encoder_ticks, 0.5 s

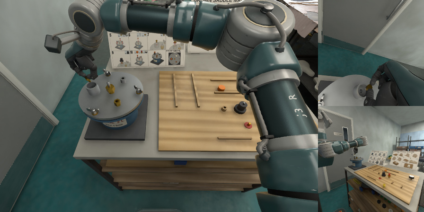R joints 104 3 -92 81 96 -59 17, 504 234 214, -6 -5 -100, 45 89 -7, 3, tips 18 34 106, 19 58 108, 6 45 63, -10 43 56, -22 42 51. Torso joints 656. Base. Head 0 52. Camera 130 0 540, 62 0 -79, 0 -100 0
3230,2086,999,2972,3141,1382,2244,3,18,34,106,19,58,108,6,45,63,-10,43,56,-22,42,51,656,0,0,2048,2048,2636

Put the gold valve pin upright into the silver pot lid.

3217,2089,996,2976,3134,1391,2245,0,18,36,104,19,53,105,6,45,63,-10,43,56,-21,41,52,656,0,0,2048,2048,2636
